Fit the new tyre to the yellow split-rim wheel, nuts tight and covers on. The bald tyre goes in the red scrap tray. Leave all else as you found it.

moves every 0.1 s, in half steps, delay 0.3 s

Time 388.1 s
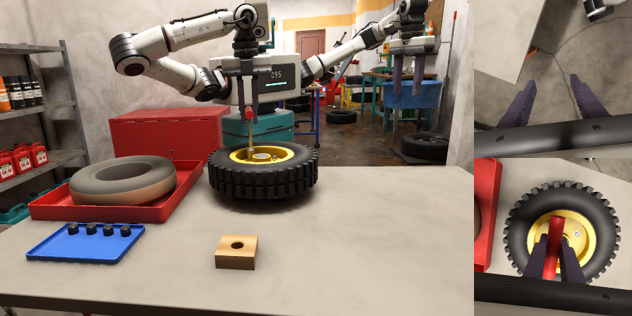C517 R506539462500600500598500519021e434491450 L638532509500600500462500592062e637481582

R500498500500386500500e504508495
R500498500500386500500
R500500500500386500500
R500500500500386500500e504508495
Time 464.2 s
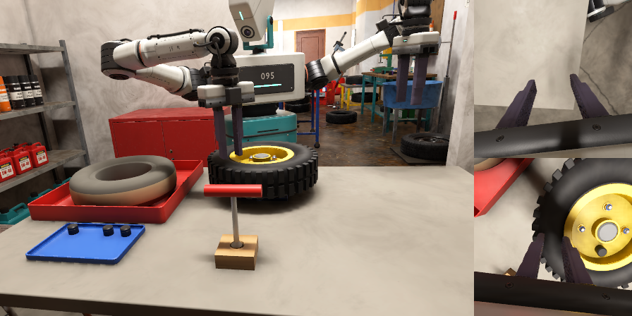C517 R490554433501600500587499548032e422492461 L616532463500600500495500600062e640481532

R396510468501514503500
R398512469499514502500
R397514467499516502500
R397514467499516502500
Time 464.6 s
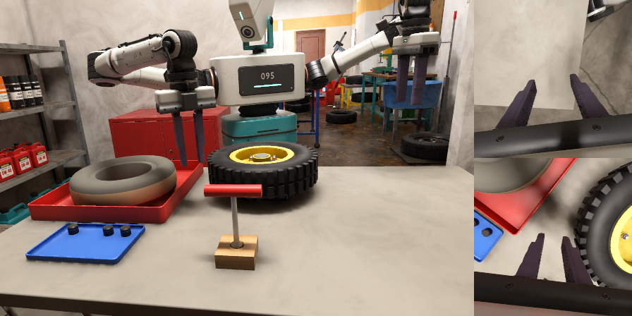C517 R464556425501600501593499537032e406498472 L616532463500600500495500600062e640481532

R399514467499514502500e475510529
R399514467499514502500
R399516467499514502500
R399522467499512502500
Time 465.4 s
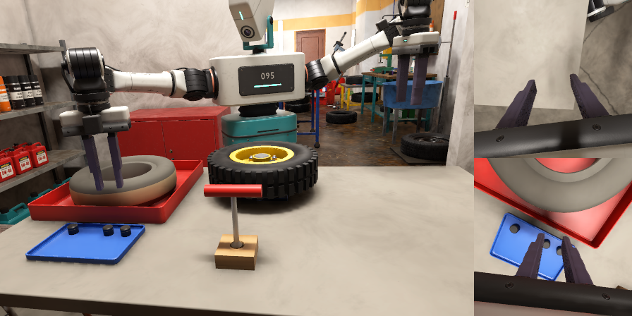C517 R418564410500600501599500516032e397506481 L616532463500600500495500600062e640481532

R453536483
R474524489499502502500
R490510494
R497502497
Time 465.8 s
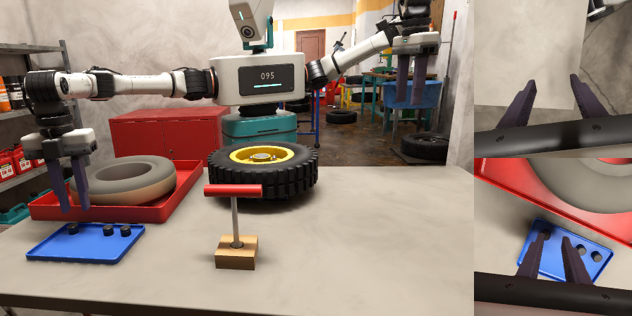C517 R403574405501600501599499512032e398508480 L616532463500600500495500600062e640481532

hold
hold
hold
R500508500e500496500
R500516500e500498500
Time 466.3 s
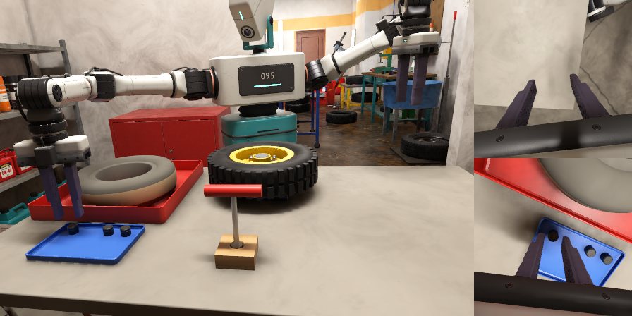C517 R401575404500600500599500511032e398508479 L616532463500600500495500600062e640481532

R502528501e499502502
R502538501
R500532500
R500522500
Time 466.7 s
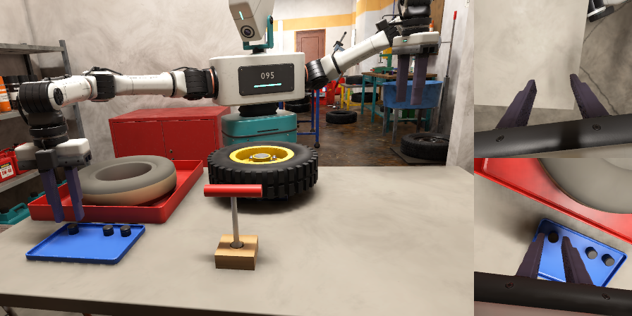C517 R402579404500600500599500511032e398508479 L616532463500600500495500600062e640481532

R500510500
hold
R500500500
R500500500500500500485
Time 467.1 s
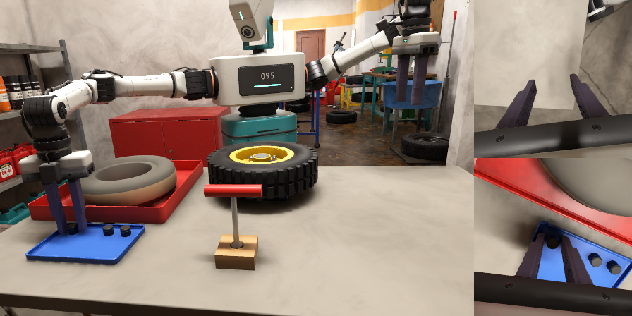C517 R402584404500600500599500511032e398509479 L616532463500600500495500600062e640481532

hold
hold
hold
hold
R500500500500500500494
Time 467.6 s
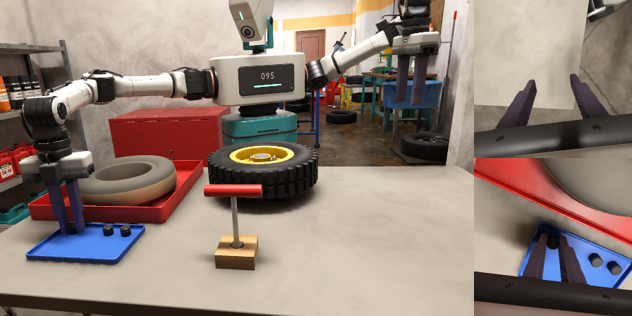C517 R402584404500600500599500511021e398509479 L616532463500600500495500600062e640481532

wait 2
R500488500
R504470502
R514446508500496500500
R528430516500494500500
R548424526500492500500
R565428535500490500500
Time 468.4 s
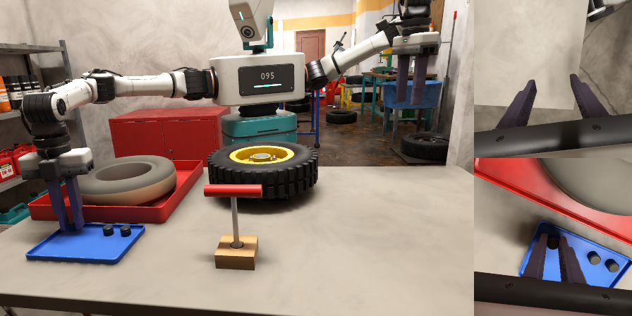C517 R402579405500600500599500512021e397508480 L616532463500600500495500600062e640481532

R580444543503488499500
R588460549503486499500
R595474552503486499500
R597484553503486499500e503486499
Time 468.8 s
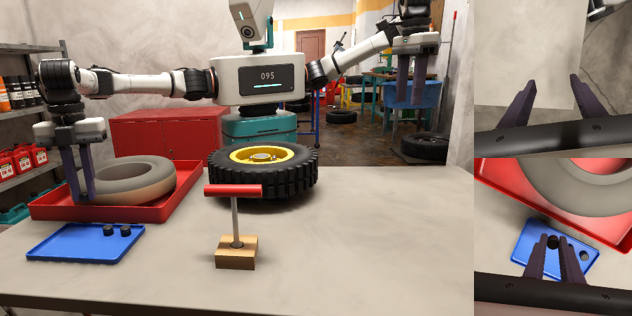C517 R414563411499600499598501518021e395506484 L616532463500600500495500600062e640481532

R597488553503484499500
R600488552503484497500
R599490553503484497500
R599490553501484498500
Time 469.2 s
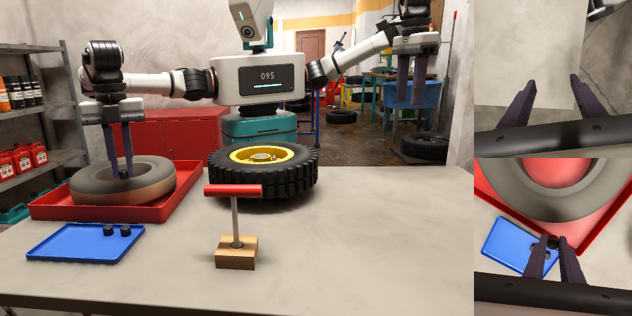C517 R432558421499600499596501528021e395505485 L616532463500600500495500600062e640481532

R599490553501484498500
R599490553503484499500e531474465
R600492552503486499500e539466462
R600496552503486499500e544466460
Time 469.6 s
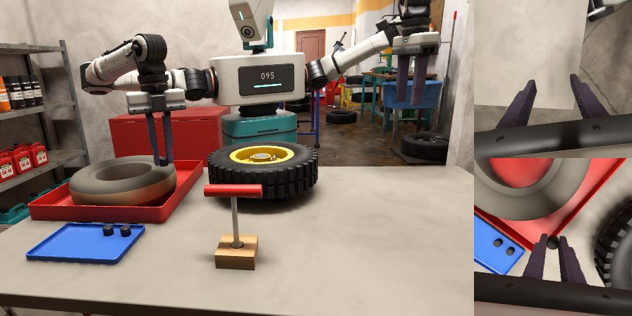C517 R456555434499600499591501541021e399501479 L616532463500600500495500600062e640481532

R599498553503486497500
R599500553502488496500
R599502553501490498500
R597504553501490498500e578468458
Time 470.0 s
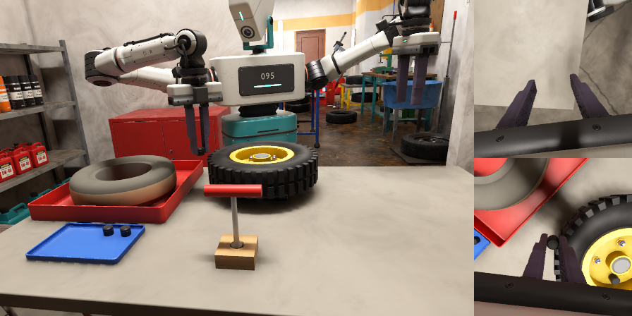C517 R475553445499600499587502549021e407495472 L616532463500600500495500600062e640481532

R585518546501492498500e573476465
R569532537e561490471
R541536521503498497500
R514530508
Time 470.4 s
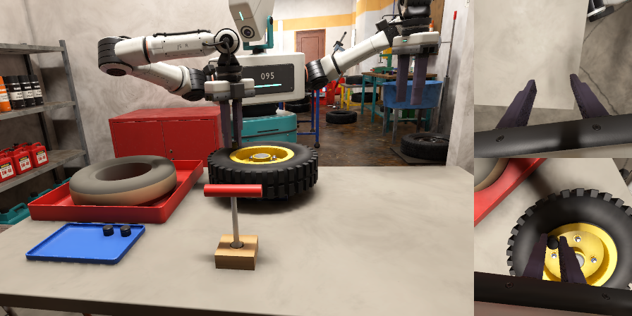C517 R499554458499600499582501557021e426487461 L616532463500600500495500600062e640481532

R504518502
hold
hold
hold
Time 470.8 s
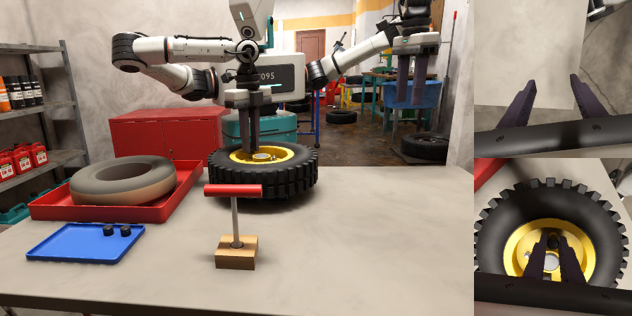C517 R506561462500600500581500559021e431489458 L616532463500600500495500600062e640481532

R498506499
R498512499
R500514500
R500516500
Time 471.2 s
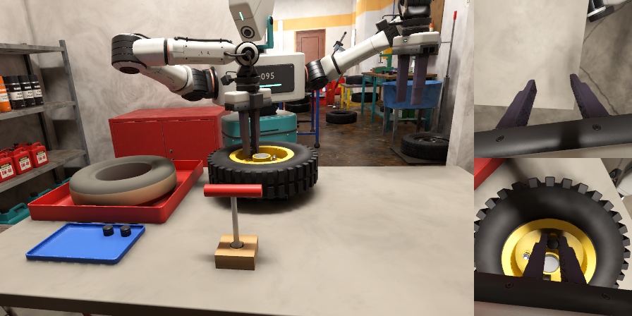C517 R506561462500600500581500559021e431489458 L616532463500600500495500600062e640481532

R500518500
R500516500
R500518500
R500522500
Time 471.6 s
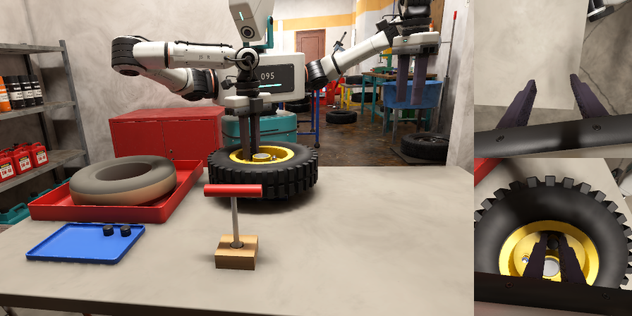C517 R506564462500600500581500559021e431490457 L616532463500600500495500600062e640481532

R501512498500500500500
R500502500
R500500500
hold
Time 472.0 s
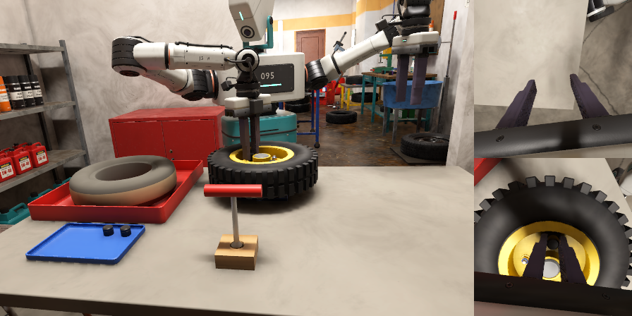C517 R506565462500600500581500558021e431491457 L616532463500600500495500600062e640481532

hold
hold
R501500498500498500511
hold
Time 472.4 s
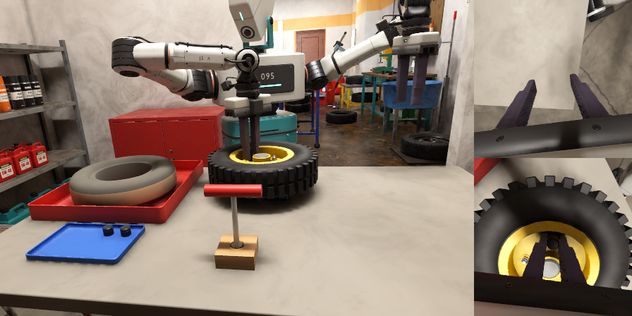C517 R506565462500600500581500558021e431491457 L616532463500600500495500600062e640482532

hold
hold
hold
hold
R500486500
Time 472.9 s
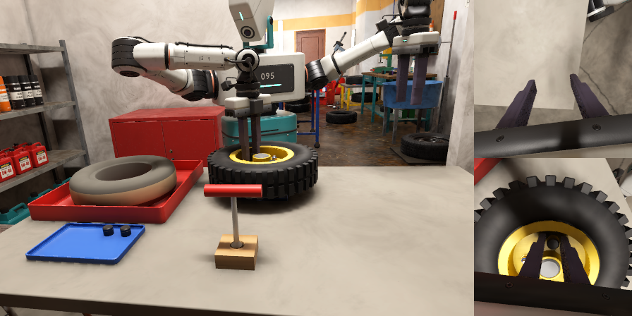C517 R506565462500600500581500559032e431491457 L616532463500600500495500600062e640481532

R496470498500496500500
R478454485500480500500
R456448469500466500500e458492524
R433466453500456500500e440508530
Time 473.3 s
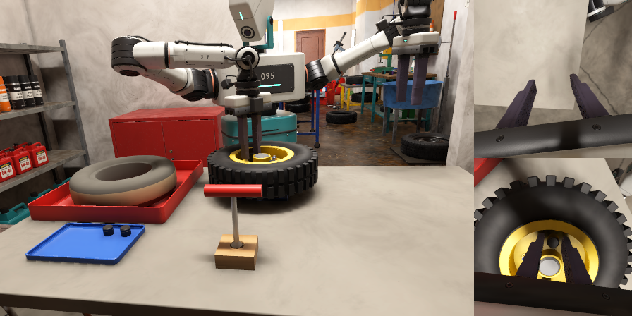C517 R506563461500600500580500559032e431490457 L616532463500600500495500600062e640481532

R416488440500448500500e433528533
R410500435499442502500e434536534
R410502435499438502500e443534533
R412504436499434502500e452528532
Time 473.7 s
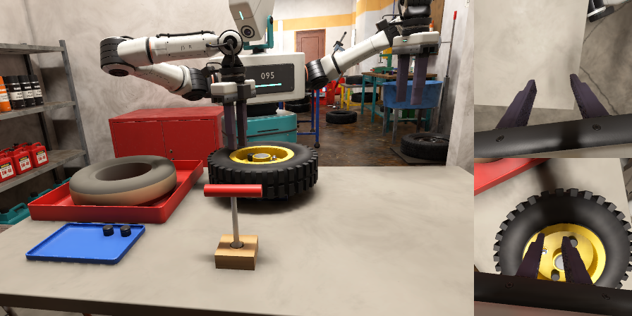C517 R494554453501600500561500579032e422490462 L616532463500600500495500600062e640481532

R412508436499432502500
R414514437499430502500
R415522437497428501500
R415528439497428501500
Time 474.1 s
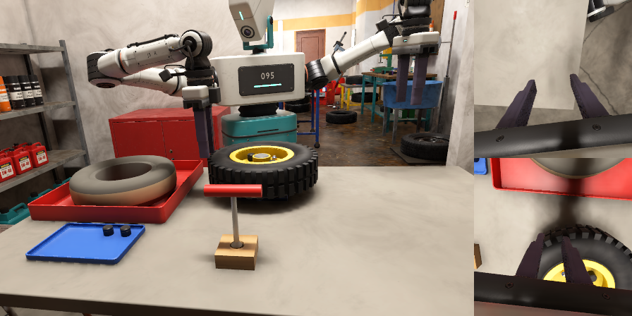C517 R472555437501600501510499600032e406499471 L616532463500600500495500600062e640481532

R415532437497430501500
R415534437497434501500
R415534437497438501500e493510508
R416534436497442501500e501502498
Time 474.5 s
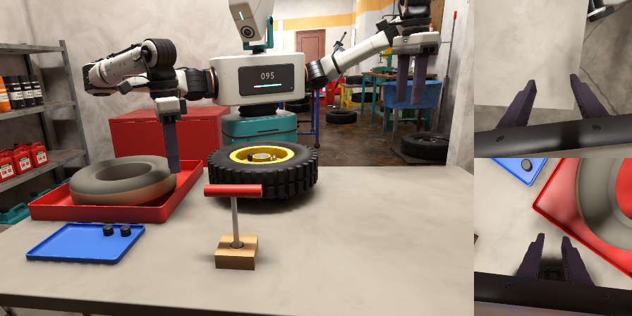C517 R453560423501600501457500590032e401505476 L616532463500600500495500600062e640481532

R416534436497446501500
R421536440497454501500
R431536448497466503500
R452530463497478503500
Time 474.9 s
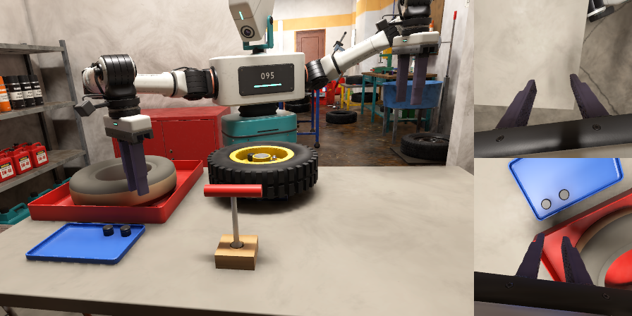C517 R434568409501600501422500563032e401507476 L616532463500600500495500600062e640481532

R472522478499488502500
R488512487
R498504495497498501500
hold
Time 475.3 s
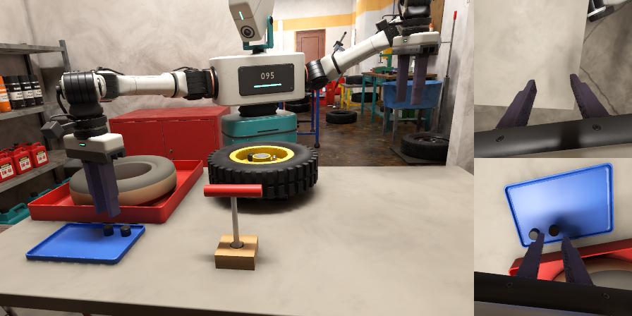C517 R423574401501600501412500547032e403508473 L616532463500600500495500600062e640481532

R500500500
hold
hold
hold
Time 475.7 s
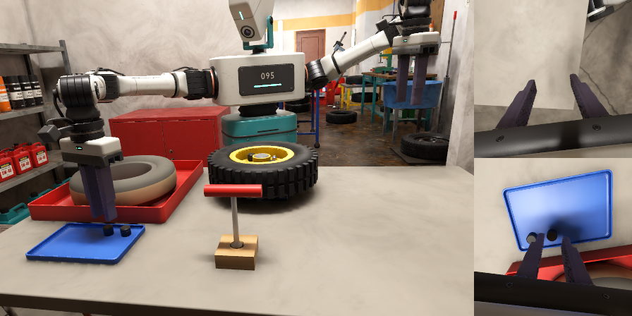C517 R423575401500600500411500546032e403509473 L616532463500600500495500600062e640481532

R503502499
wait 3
R500506500500496500500
R501516498500490500500
R501530498500488500500
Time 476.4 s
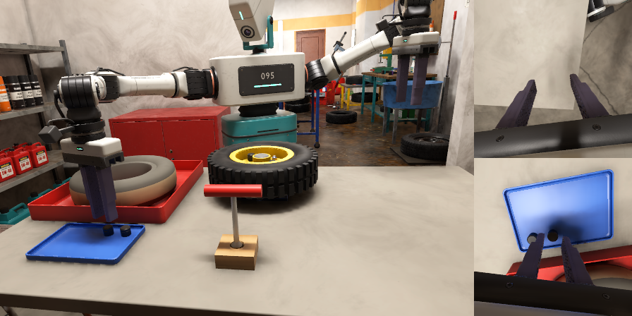C517 R423575401500600500411500546032e403509473 L616532463500600500495500600062e640481532

R500538500500488500500
R500534500500492500500
R500522500
R500510500
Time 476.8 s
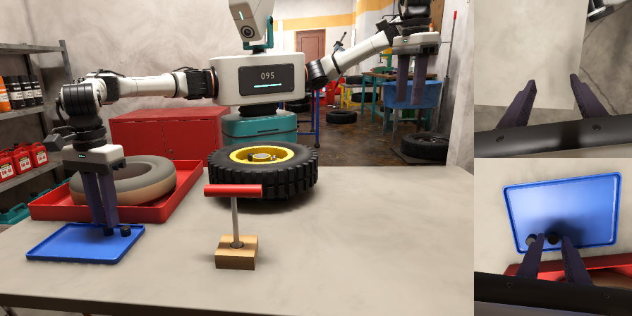C517 R423581400500600500408500539032e403510473 L616532463500600500495500600062e640481532

hold
hold
R500500500500500500485
hold
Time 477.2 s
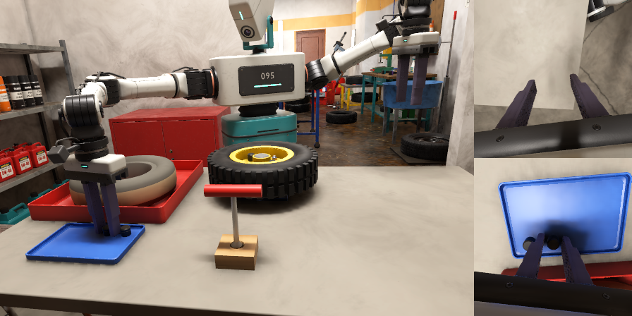C517 R423584400500600500407500537032e403511473 L616532463500600500495500600062e640481532

hold
hold
hold
hold
R500500500500500500494
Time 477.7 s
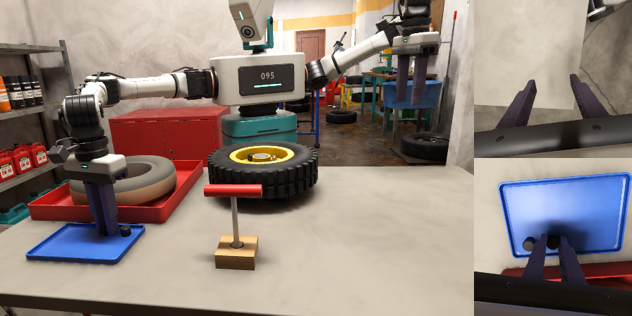C517 R423584400500600500407500537021e403511473 L616532463500600500495500600062e640481532

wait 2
R502486501
R506468502
R520446510500504500500e498478504
R538432522500508500500
R563438536502510501500
R584452549502512501500
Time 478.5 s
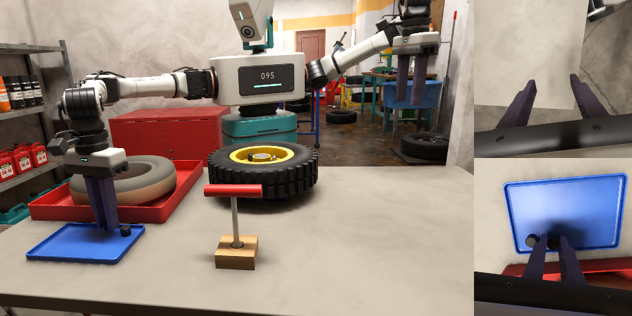C517 R425577401500600500408500539020e403509473 L616532463500600500495500600062e640481532

R593460553502514501500
R594462556501516498500
R596464556502518496500e513480488
R597464555503518499500
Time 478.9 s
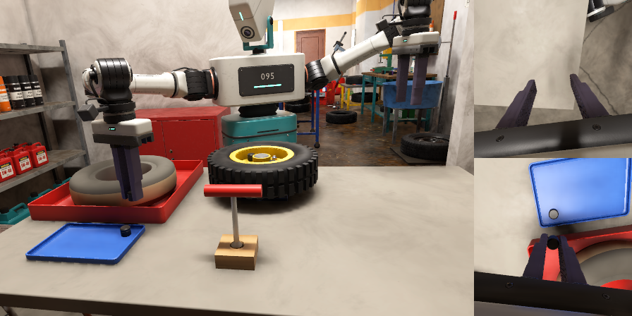C517 R442566411499600499412499547020e402506475 L616532463500600500495500600062e640482532

R597466555503518499500
R598470555503518499500
R598476557503520499500
R600484558501520498500e543472470
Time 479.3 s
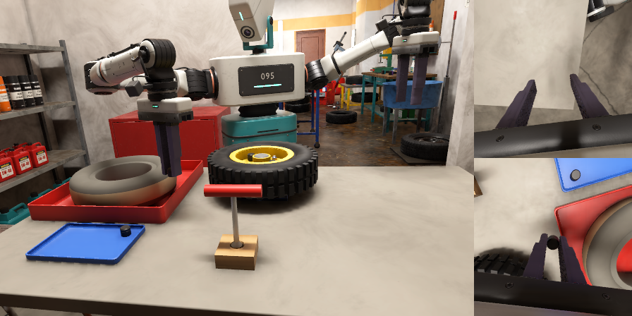C517 R463557424500600499419500559020e406502471 L616532463500600500495500600062e640481532

R600492556501518498500e550470468
R600496556501516498500e557472467
R600500558501516498500
R600500558501516498500
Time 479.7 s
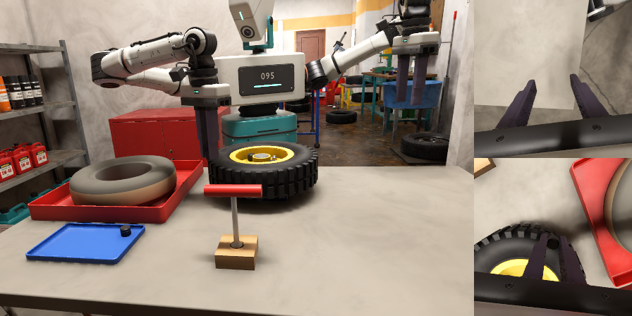C517 R485554437499600499429500570020e416496464 L616532463500600500495500600062e640481532

R600500558501514498500
R598502555501512498500e589476473
R588516549501508498500e580484479
R572530540501506498500e568500482
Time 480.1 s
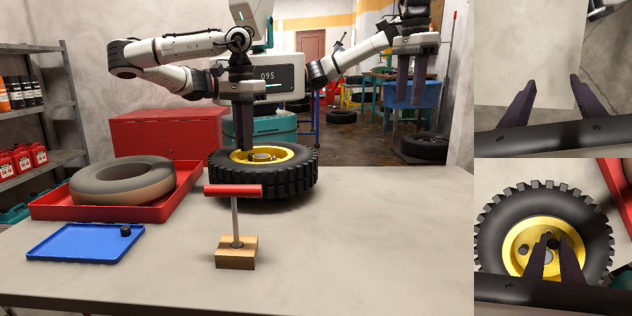C517 R507553450499600499437500578020e433491457 L616532463500600500495500600062e640481532

R540536523e539510488
R514532508e511512494
R502518501
R500506500
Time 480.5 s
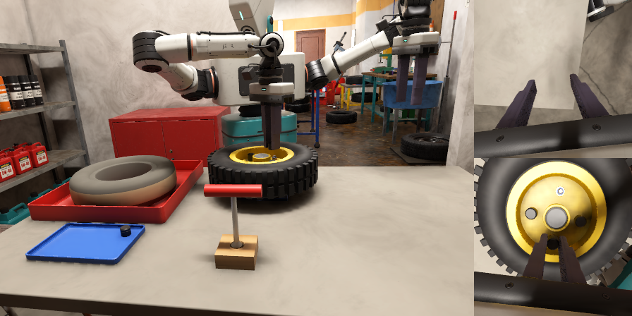C517 R522558458499600500441500581020e446489453 L616532463500600500495500600062e640481532

hold
hold
hold
hold
R498500499
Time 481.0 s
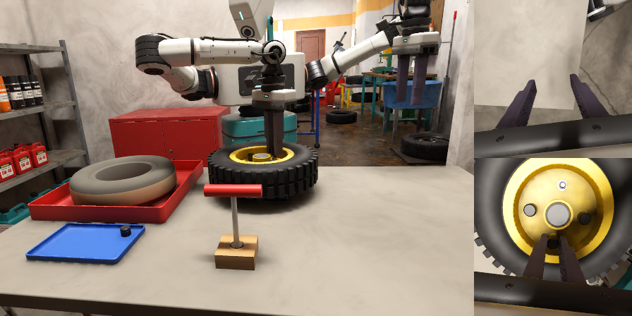C517 R522561459500600500441500581020e448490452 L616532463500600500495500600062e640481532

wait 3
R500504500
R500510500
R499516502
R499518502
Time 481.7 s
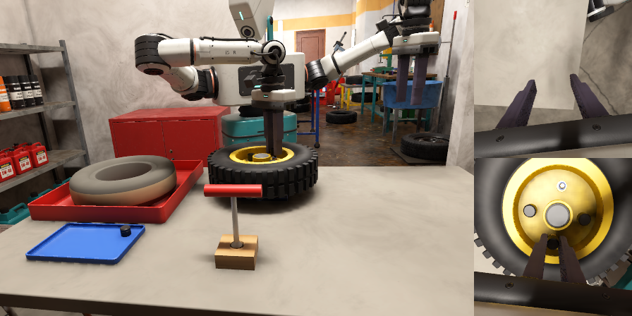C517 R522561459500600500441500581020e447490452 L616532463500600500495500600062e640481532

R500516500
R500516500
R500518500
R500522500
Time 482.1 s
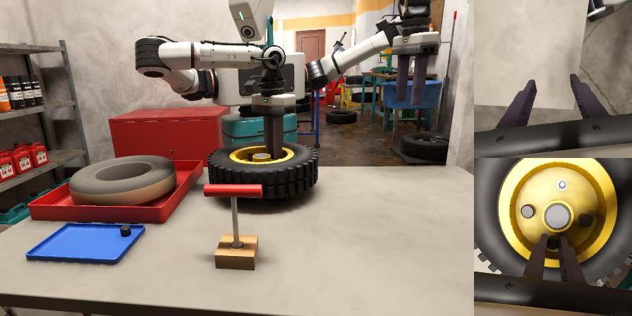C517 R522565459500600500441500581020e448492452 L616532463500600500495500600062e640481532

R500512500
R500502500
R500500500
hold
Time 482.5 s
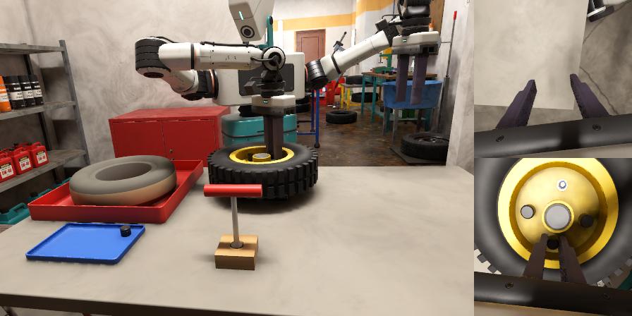C517 R522565459500600499441501581020e448492452 L615532463500600500495500600062e640481532

hold
hold
R500500500500500500511
hold
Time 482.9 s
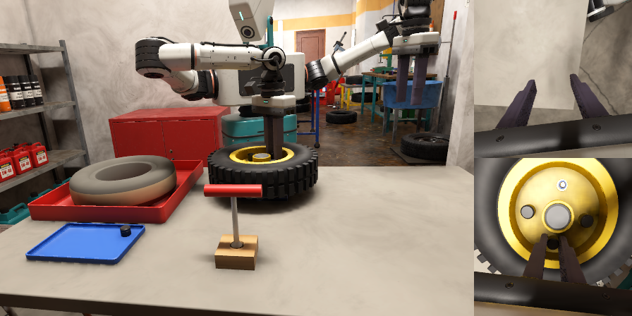C517 R522565459500600500441500581020e448493452 L616532463500600500495500600062e640481532

hold
hold
hold
hold
R500486500
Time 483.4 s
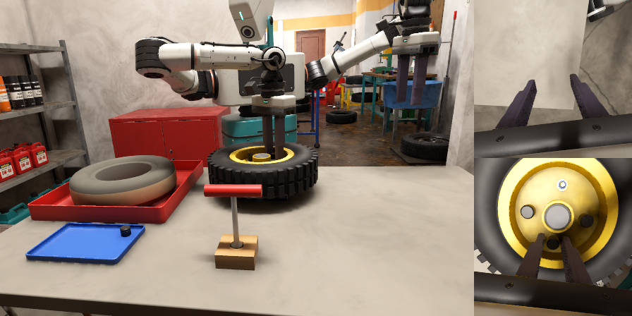C517 R522565459500600500441500581031e448493452 L616532463500600500495500600062e640481532

R495470496
R476454484500496500500e476480512
R456446471500492500500e452482517
R430464454500490500500e432500520
R411488442502488501500e420516521
